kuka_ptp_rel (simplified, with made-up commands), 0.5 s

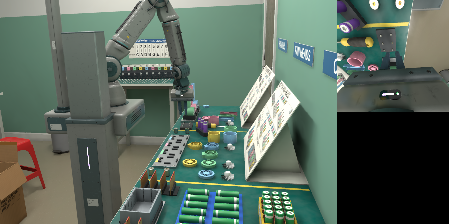R joints 59 34 0 135 67 13 53, 291 -295 876, 23 1 -97, -5 100 0, 15. Torso joints 583. Base. Camera -1285 -548 1285, 95 20 -24, 20 -98 -4

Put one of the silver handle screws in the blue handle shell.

PTP_REL {A1 3.04, A2 2.77, A3 3.84, A4 -0.80, A5 3.67, A6 -2.61, A7 -4.08}
